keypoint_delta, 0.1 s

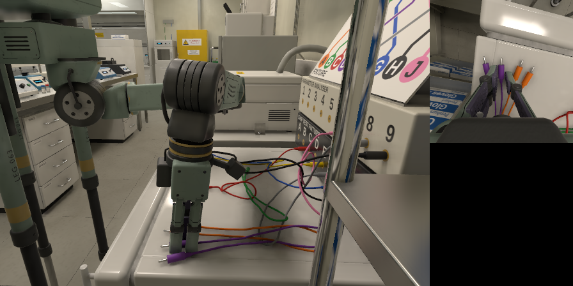R -51 289 352, -10 99 -2, -16 0 99, 16. Base. Camera 309, 0 33 94, 100 0 0

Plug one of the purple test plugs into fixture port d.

R505501501501500500501500500
